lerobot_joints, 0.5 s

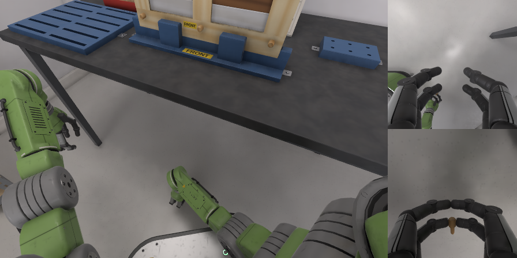R joints -32 5 12 59 153 90 45, 408 6 71, 0 0 -100, -78 63 0, 0, tips 19 -9 130, 18 5 130, -18 13 130, -18 -14 131. L joints 21 14 77 21 122 145 -80, 552 384 454, 0 0 -100, 100 -1 0, 39, tips 19 28 147, 18 -28 146, -18 -28 146, -18 28 146. Torso joints 165. Base. Head -9 52. Camera 107 -10 1005, 61 -9 -78, -15 -99 0
{"right_j1.pos": -32.0, "right_j2.pos": 5.0, "right_j3.pos": 11.5, "right_j4.pos": 59.3, "right_j5.pos": 153.3, "right_j6.pos": 90.0, "right_j7.pos": 44.6, "right_grip.pos": 0, "right_thumb_x.pos": 18.6, "right_thumb_y.pos": -8.7, "right_thumb_z.pos": 130.1, "right_index_x.pos": 18.4, "right_index_y.pos": 4.7, "right_index_z.pos": 130.0, "right_middle_x.pos": -18.4, "right_middle_y.pos": 12.6, "right_middle_z.pos": 130.1, "right_ring_x.pos": -18.4, "right_ring_y.pos": -14.1, "right_ring_z.pos": 130.7, "left_j1.pos": 21.5, "left_j2.pos": 14.1, "left_j3.pos": 76.9, "left_j4.pos": 20.8, "left_j5.pos": 121.9, "left_j6.pos": 145.3, "left_j7.pos": -79.9, "left_grip.pos": 31, "left_thumb_x.pos": 18.6, "left_thumb_y.pos": 27.7, "left_thumb_z.pos": 147.0, "left_index_x.pos": 18.4, "left_index_y.pos": -27.8, "left_index_z.pos": 146.4, "left_middle_x.pos": -18.4, "left_middle_y.pos": -28.0, "left_middle_z.pos": 146.3, "left_ring_x.pos": -18.4, "left_ring_y.pos": 28.4, "left_ring_z.pos": 146.4, "t1.pos": 165.1, "forward.pos": 0.0, "left.pos": 0.0, "turn_left.pos": 0.0, "pan.pos": -8.6, "tilt.pos": 51.6}

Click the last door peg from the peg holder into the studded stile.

{"right_j1.pos": -32.0, "right_j2.pos": 5.5, "right_j3.pos": 11.3, "right_j4.pos": 57.9, "right_j5.pos": 153.8, "right_j6.pos": 88.6, "right_j7.pos": 45.2, "right_grip.pos": 0, "right_thumb_x.pos": 18.6, "right_thumb_y.pos": -7.5, "right_thumb_z.pos": 129.3, "right_index_x.pos": 18.4, "right_index_y.pos": 2.7, "right_index_z.pos": 128.9, "right_middle_x.pos": -18.4, "right_middle_y.pos": 10.1, "right_middle_z.pos": 129.0, "right_ring_x.pos": -18.4, "right_ring_y.pos": -11.4, "right_ring_z.pos": 129.6, "left_j1.pos": 21.5, "left_j2.pos": 13.6, "left_j3.pos": 76.2, "left_j4.pos": 21.6, "left_j5.pos": 122.5, "left_j6.pos": 144.5, "left_j7.pos": -79.3, "left_grip.pos": 32, "left_thumb_x.pos": 18.6, "left_thumb_y.pos": 27.6, "left_thumb_z.pos": 146.4, "left_index_x.pos": 18.4, "left_index_y.pos": -28.1, "left_index_z.pos": 146.4, "left_middle_x.pos": -18.4, "left_middle_y.pos": -27.9, "left_middle_z.pos": 146.3, "left_ring_x.pos": -18.4, "left_ring_y.pos": 28.9, "left_ring_z.pos": 146.7, "t1.pos": 176.7, "forward.pos": 0.0, "left.pos": 0.0, "turn_left.pos": 0.0, "pan.pos": -8.6, "tilt.pos": 51.6}
